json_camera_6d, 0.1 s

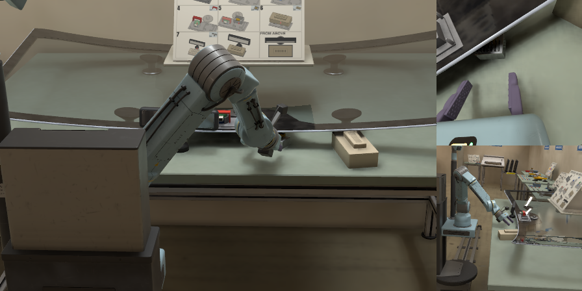R 165 5 1981, 39 26 88, 89 15 -43, 69. Base. Camera 1632, -1 -93 -38
{"arm": {"position": [0.165, 0.005, 1.981], "rotation": [0.247, -0.953, 0.174, 0.889, 0.152, -0.432], "gripper": 0.069}, "base": [0.000, 0.000, 0.000]}

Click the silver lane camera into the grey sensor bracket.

{"arm": {"position": [0.165, 0.011, 1.985], "rotation": [0.247, -0.953, 0.175, 0.889, 0.151, -0.432], "gripper": 0.069}, "base": [0.000, 0.000, 0.000]}
